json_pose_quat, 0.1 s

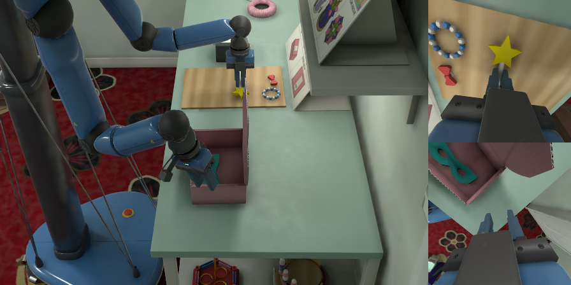R 442 -385 160, 30 8 -95, 83 -51 22, 35. L 547 235 33, 0 0 -100, -100 0 0, 10. Base. Camera 511 -1486 1279, -3 75 -66, 100 1 -3
{"right": {"position": [0.442, -0.385, 0.160], "rotation": [0.040, 0.854, 0.496, 0.150], "gripper": 0.035}, "left": {"position": [0.547, 0.235, 0.033], "rotation": [0.000, 0.709, -0.705, 0.000], "gripper": 0.010}, "base": [0.000, 0.000, 0.000]}

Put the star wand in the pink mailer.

{"left": {"position": [0.543, 0.224, 0.074], "rotation": [-0.003, 0.709, -0.705, 0.003], "gripper": 0.000}}
